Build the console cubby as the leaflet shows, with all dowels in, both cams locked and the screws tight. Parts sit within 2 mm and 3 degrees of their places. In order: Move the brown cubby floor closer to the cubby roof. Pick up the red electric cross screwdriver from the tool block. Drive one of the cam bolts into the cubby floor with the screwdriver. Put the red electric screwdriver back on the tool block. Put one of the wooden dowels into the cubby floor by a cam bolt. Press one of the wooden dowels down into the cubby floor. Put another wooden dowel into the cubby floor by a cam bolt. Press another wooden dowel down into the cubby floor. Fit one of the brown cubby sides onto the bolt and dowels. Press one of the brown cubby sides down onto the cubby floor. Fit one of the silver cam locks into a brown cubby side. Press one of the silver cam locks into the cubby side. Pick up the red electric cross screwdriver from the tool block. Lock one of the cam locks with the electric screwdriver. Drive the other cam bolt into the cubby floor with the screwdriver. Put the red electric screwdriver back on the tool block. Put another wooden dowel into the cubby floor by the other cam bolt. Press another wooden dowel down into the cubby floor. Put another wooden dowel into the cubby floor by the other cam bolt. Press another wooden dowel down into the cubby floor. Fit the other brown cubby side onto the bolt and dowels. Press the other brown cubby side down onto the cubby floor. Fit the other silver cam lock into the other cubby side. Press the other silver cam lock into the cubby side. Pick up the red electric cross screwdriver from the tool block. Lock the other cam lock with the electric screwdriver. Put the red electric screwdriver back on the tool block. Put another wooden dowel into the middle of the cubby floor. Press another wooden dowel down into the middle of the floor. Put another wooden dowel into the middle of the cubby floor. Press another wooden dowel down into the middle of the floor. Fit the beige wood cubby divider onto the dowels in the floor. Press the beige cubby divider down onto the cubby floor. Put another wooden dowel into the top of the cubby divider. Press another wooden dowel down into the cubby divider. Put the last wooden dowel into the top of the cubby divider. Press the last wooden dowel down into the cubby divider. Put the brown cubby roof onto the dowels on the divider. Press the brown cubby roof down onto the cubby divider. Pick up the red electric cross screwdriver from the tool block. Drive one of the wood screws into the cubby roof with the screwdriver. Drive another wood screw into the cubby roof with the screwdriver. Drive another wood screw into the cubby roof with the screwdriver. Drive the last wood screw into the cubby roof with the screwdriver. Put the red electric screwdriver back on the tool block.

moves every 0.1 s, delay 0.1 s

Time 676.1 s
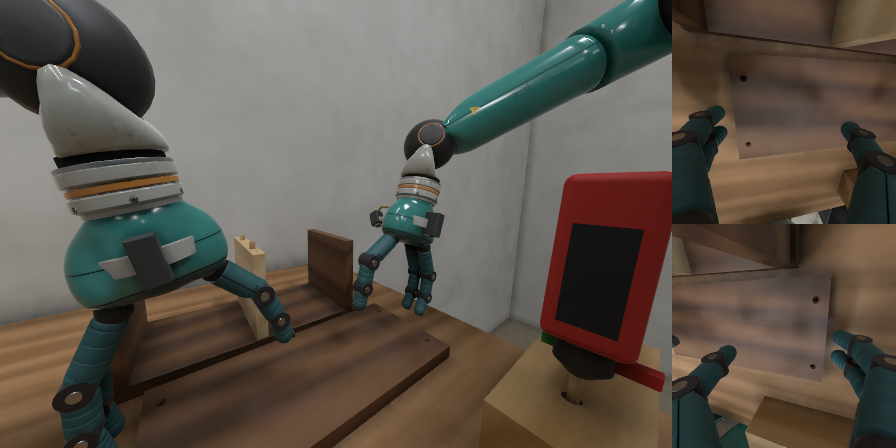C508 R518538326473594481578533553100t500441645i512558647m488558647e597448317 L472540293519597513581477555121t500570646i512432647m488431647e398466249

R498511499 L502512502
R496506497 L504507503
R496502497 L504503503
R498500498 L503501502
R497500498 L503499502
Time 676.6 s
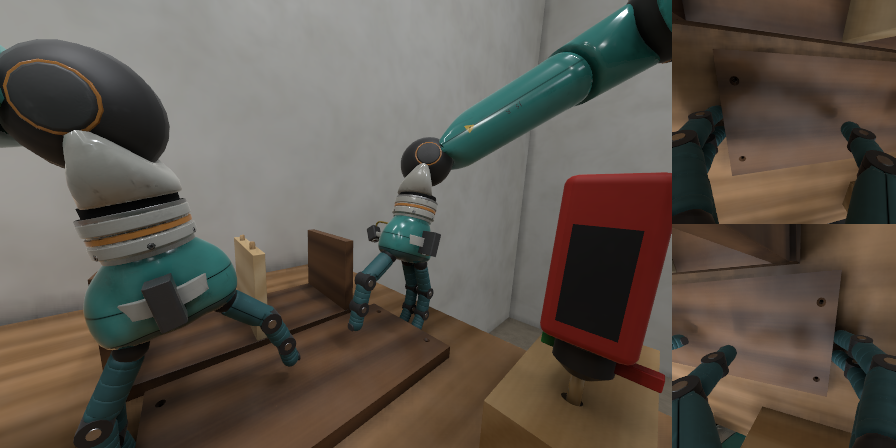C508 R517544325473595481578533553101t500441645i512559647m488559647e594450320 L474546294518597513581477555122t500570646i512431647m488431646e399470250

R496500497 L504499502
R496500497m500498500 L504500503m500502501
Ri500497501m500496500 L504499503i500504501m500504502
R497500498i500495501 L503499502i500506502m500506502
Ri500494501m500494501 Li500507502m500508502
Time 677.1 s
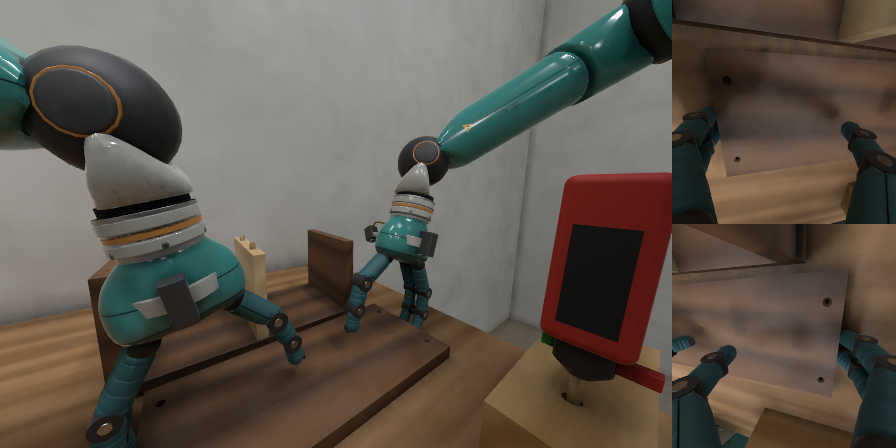C508 R516544324474595482578532553105t500441645i512563646m488563646e593450320 L475546294518598513581478555126t500570646i512426645m488426645e401470251

Ri500493501m500492501 Li500509503m500509503
Ri500491502 Li500510503m500510503
Rm500490502 Li500510503m500510503
R498496498i500490502m500490502 L502496501i500511503m500511503
R498493498i500489502m500489502 L502492501i500512503m500512504
R498489498i500489502m500489502 L503488502i500512503m500512504
R497487498i500488502m500488502 L503486502i500512503m500512503
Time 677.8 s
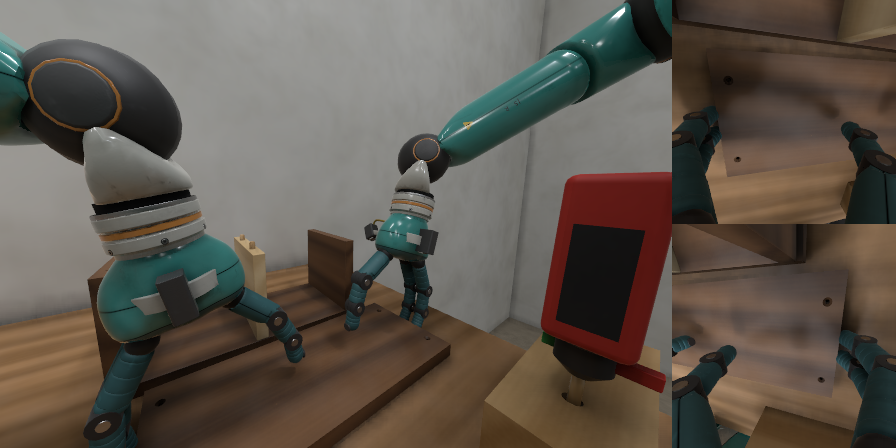C508 R516543324474595482579532553104t500441645i512562646m488562646e594450320 L475545294518598513581478555125t500570646i512428645m488428645e400469251

R497487499i500487502m500487502 L503487502501501499500i500512503m500513503
R497490498 L503489502i500513503
R497494498i500486502m500486502 L503493502i500513504
Rm500486502 Li500513504m500513504
Ri500485501m500485502 L504497502i500513504
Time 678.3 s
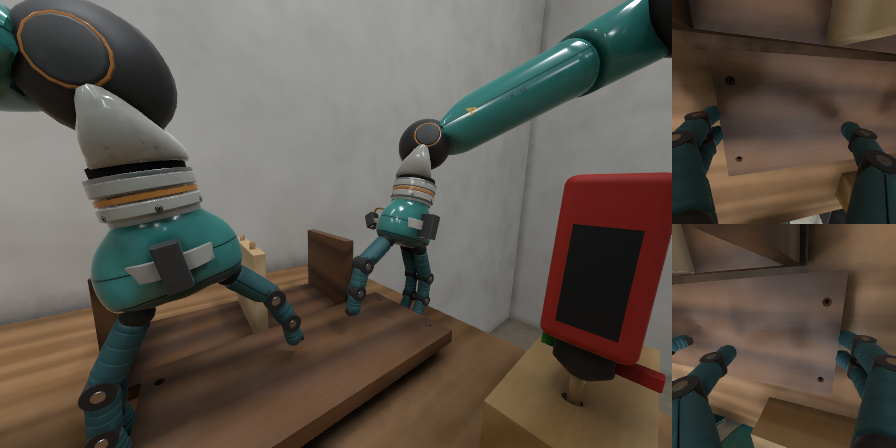C508 R516538324474595482579532553104t500440645i512562646m488562646e596449318 L474540294518598513581478555123t500570646i512429646m488429646e400467251

Rm500485502 Li500514504m500514504
Ri500485501m500485502
Rm500485502
R496497498i500485502 L504497502i500515504
R496492498 L504491502m500515504
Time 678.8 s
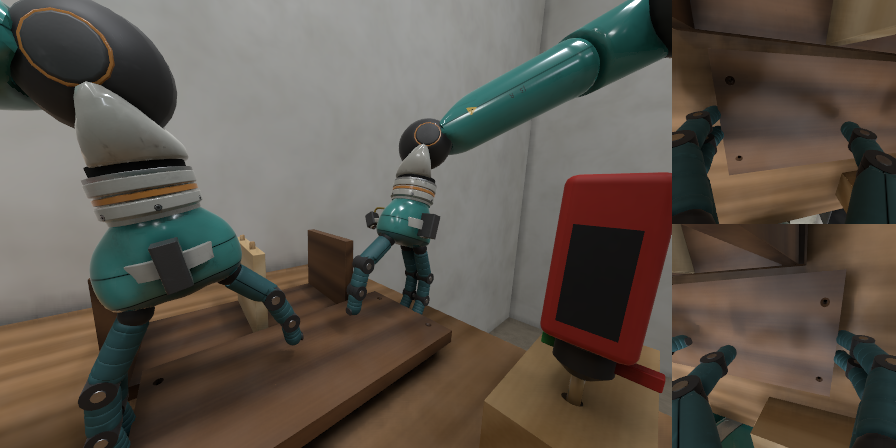C508 R516538324474595482579532553102t500441646i512560646m488560647e596449318 L474540294518598512581478555123t500570646i512429646m488429646e400467251

R496485497m500485501 L505484502i500516503m500516503
R498476494m500485501 L507475499
R500469491i500485501m500484501 L509468496e502479499
R501462487i500484501 L511460493e501474497
R503457485 L512455490e502473496
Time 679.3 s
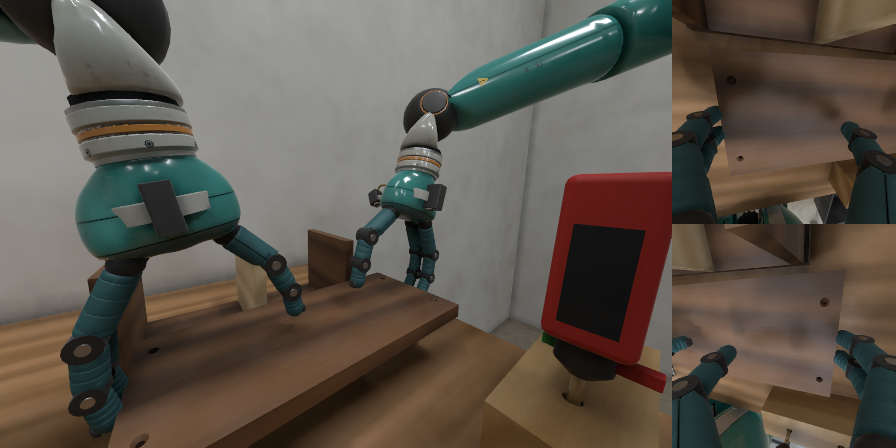C508 R518527322474595482579532553101t500441646i512560646m488560646e600448315 L475529292518598512581479555122t500570646i512430646m488430646e400461250

R502454484 L511453489i500516504e503472495
R501453485m500484501 L510453490m500516504
R499453486499500501500i500484502 L507452491i500517504
R496454487 L504452492
R490454489m500483502 L499452495501501499500m500517504
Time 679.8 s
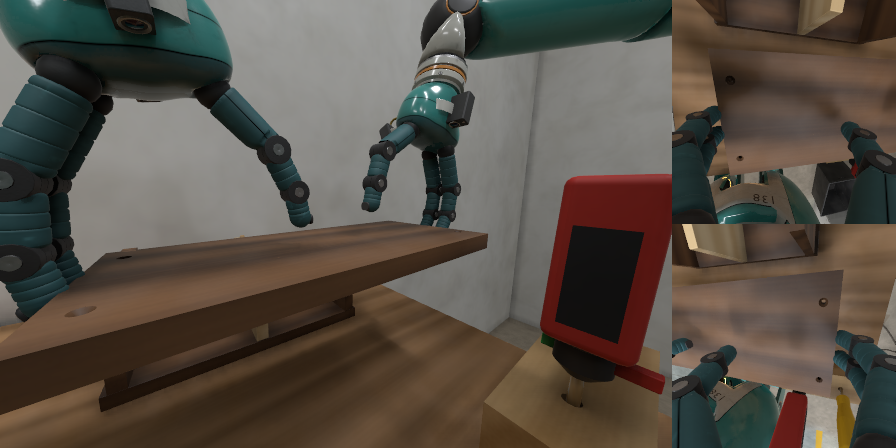C508 R520503316474595482579531553101t500441646i512559646m488559646e607448308 L478505285517598513581479555123t500570646i512430646m488430646e400447246

R484455493499500502500 L493454498
R474462499 L482461505i500518504
R465471505 L473470512m500517504
R458484512499500501500e463477519 L466482518
R455495516e461478517 L463493522501501499500
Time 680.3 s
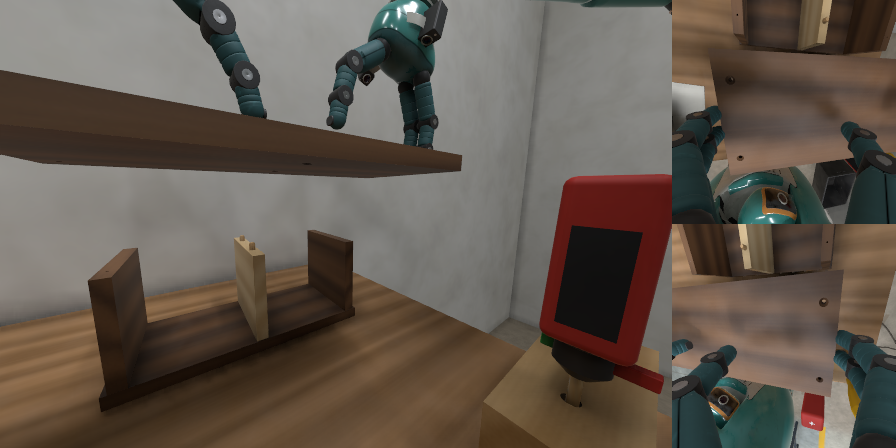C508 R509484317474595482579532553101t500441646i512559647m488560646e599441313 L467486287517598512581479554123t500570646i512430646m488430646e396439238

R455501519i500483501m500482501 L464500525i500519505m500518504e490508492
R457505521 L465504528e493507495
R459508524 L467506530501501499500e496509500
R461511525m500482501 L470510531
R463513526500500503500 L473512533i500519504m500518504
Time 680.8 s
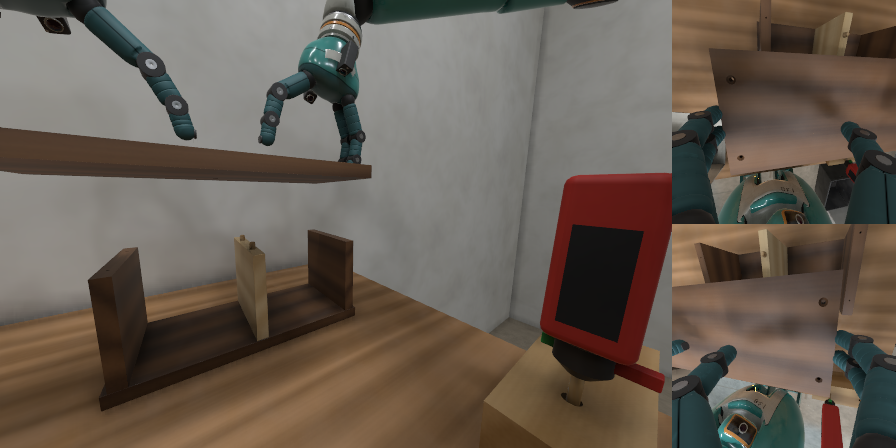C508 R489486330475595482579531552100t500441646i512558647m488559646e577433322 L446488300517598512582479553122t500570646i512431647m488431647e391443234

R466515527 L476514533
R472516522 L482516529
R479516516 L489517523
R487515507 L497516513i500519503
R493513499500500502500 L504513506
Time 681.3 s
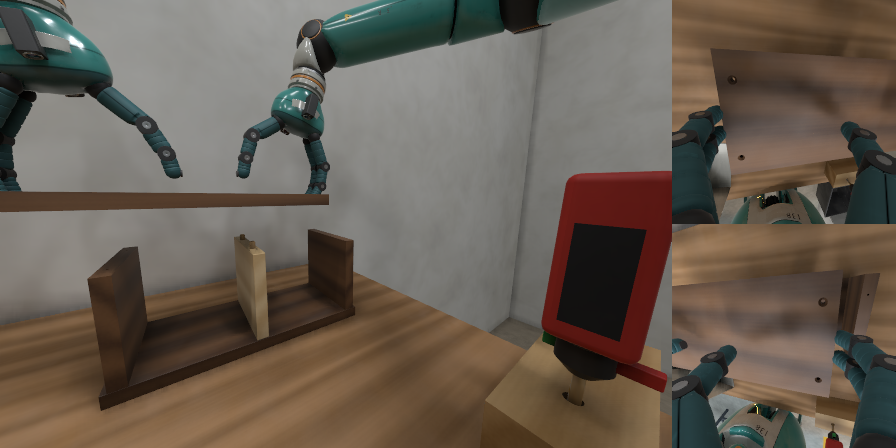C508 R476496343474595482579532552100t500441646i512558647m488558646e562436328 L433497314517598511582479553121t500570646i512431647m488431647e392450239

R495506496m500483502 L506506503
hold
R494498496 L506499502m500516503
Li500517503
hold
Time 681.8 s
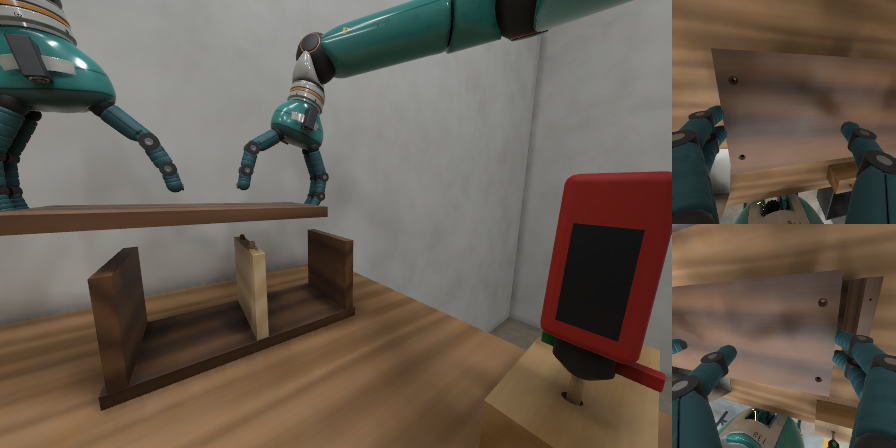C508 R476499344473595483579532552100t500441646i512558646m488559647e561438329 L433501314517598512582479554120t500570646i512432647m488432647e392452240

Lm500515503
R495498496 L507497503
R499499498 L510499505i500516503
R503500500i500485502 L515501507
R508501503499500501500 L519502510501502498500m500514503
R511502504m500483501e509499498 L522503512
R511502505500500501500 L523503513502501498500
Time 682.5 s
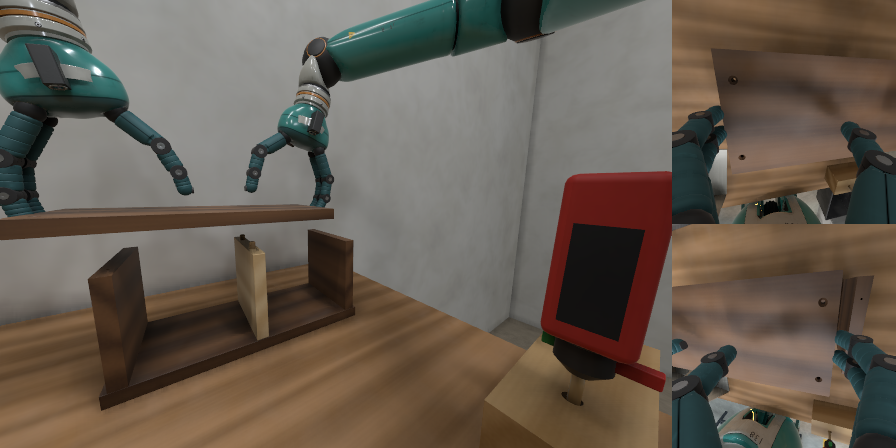C508 R480500345474595483580531551100t500441646i512558647m488559647e564439329 L436502316517598511582479553121t500570646i512432647m488432647e394453242

R511502505 L522504512502501498500
R509504503499500501500 L520505510i500516504m500514503
R506504502 L517505509
R501504500 L512505506
R497504497i500485501 L508505503
